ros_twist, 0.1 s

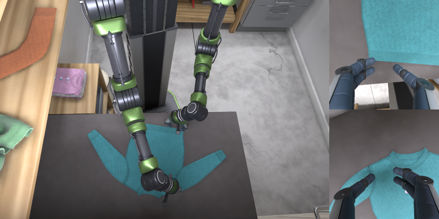R 622 -159 73, 0 0 -100, -48 -88 0, 40, tips 0 -29 146, 12 28 146, -12 28 146. L 342 -7 74, 0 0 -100, -48 -88 0, 40, tips 0 29 145, 12 -28 147, -12 -28 147. Base. Camera 688 -274 1186, -37 20 -91, 33 94 7

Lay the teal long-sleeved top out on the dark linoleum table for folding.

right_twist: {linear: {x: 0.001, y: 0.005, z: -0.022}, angular: {x: 0.00, y: 0.00, z: 0.00}}
right_gripper: {position: 0.040}
right_thumb: {thumb_x: 0.000, thumb_y: 0.000, thumb_z: 0.000}
right_index: {index_x: 0.000, index_y: 0.000, index_z: 0.000}
right_middle: {middle_x: 0.000, middle_y: 0.000, middle_z: 0.000}
left_twist: {linear: {x: 0.000, y: 0.005, z: -0.021}, angular: {x: 0.00, y: 0.00, z: 0.00}}
left_gripper: {position: 0.040}
left_thumb: {thumb_x: 0.000, thumb_y: 0.000, thumb_z: 0.000}
left_index: {index_x: 0.000, index_y: 0.000, index_z: 0.000}
left_middle: {middle_x: 0.000, middle_y: 0.000, middle_z: 0.000}
cmd_vel: {linear: {x: 0.000, y: 0.000}, angular: {z: 0.00}}
